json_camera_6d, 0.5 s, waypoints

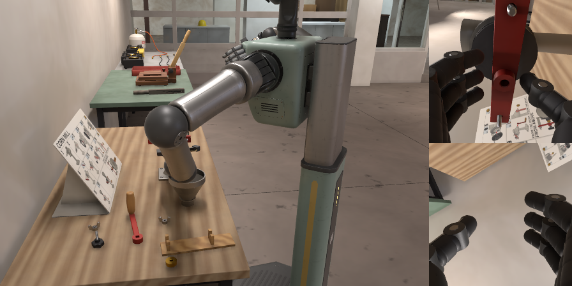R 68 -393 1811, -85 52 4, -6 -2 -100, 50, tips 0 -35 145, 23 33 146, 0 33 147, -23 33 147. L -169 -11 1404, -20 -35 91, -1 93 36, 38, tips 0 30 145, 23 -25 146, 0 -26 147, -23 -25 146. Base. Camera 696, 1 -93 -36
{"right": {"position": [0.068, -0.393, 1.811], "rotation": [0.518, 0.854, -0.051, -0.064, -0.021, -0.998], "gripper": 0.050, "thumb": [0.000, -0.035, 0.145], "index": [0.023, 0.033, 0.146], "middle": [0.000, 0.033, 0.147], "ring": [-0.023, 0.033, 0.147]}, "left": {"position": [-0.169, -0.011, 1.404], "rotation": [0.979, -0.061, 0.194, -0.013, 0.934, 0.358], "gripper": 0.038, "thumb": [0.000, 0.030, 0.145], "index": [0.023, -0.025, 0.146], "middle": [0.000, -0.026, 0.147], "ring": [-0.023, -0.025, 0.146]}, "base": [0.000, 0.000, 0.000]}

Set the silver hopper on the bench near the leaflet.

{"right": {"position": [0.068, -0.393, 1.812], "rotation": [0.518, 0.854, -0.052, -0.064, -0.022, -0.998], "gripper": 0.050, "thumb": [0.000, -0.035, 0.145], "index": [0.023, 0.033, 0.147], "middle": [0.000, 0.032, 0.147], "ring": [-0.023, 0.033, 0.147]}, "left": {"position": [-0.167, -0.006, 1.393], "rotation": [0.979, -0.061, 0.194, -0.013, 0.934, 0.357], "gripper": 0.038, "thumb": [0.000, 0.029, 0.146], "index": [0.023, -0.027, 0.146], "middle": [0.000, -0.027, 0.147], "ring": [-0.023, -0.026, 0.146]}, "base": [0.000, 0.000, 0.000]}
